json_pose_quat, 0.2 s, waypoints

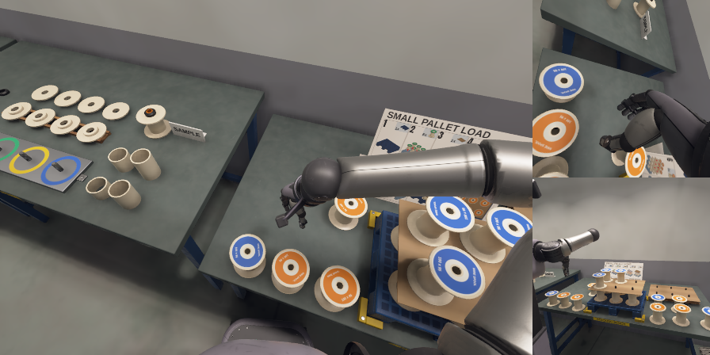R 381 -47 234, -25 -17 -95, 82 48 -30, 51, tips 13 7 104, 17 70 105, 3 71 105, -11 71 102. Base. Camera 123 3 757, 57 4 -82, 7 -100 0
{"arm": {"position": [0.381, -0.047, 0.234], "rotation": [0.065, -0.491, -0.857, 0.139], "gripper": 0.051, "thumb": [0.013, 0.007, 0.104], "index": [0.017, 0.070, 0.105], "middle": [0.003, 0.071, 0.105], "ring": [-0.011, 0.071, 0.102]}, "base": [0.000, 0.000, 0.000]}

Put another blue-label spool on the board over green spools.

{"arm": {"position": [0.373, 0.009, 0.200], "rotation": [0.066, -0.491, -0.859, 0.130], "thumb": [0.013, 0.008, 0.104], "middle": [0.003, 0.070, 0.105]}}
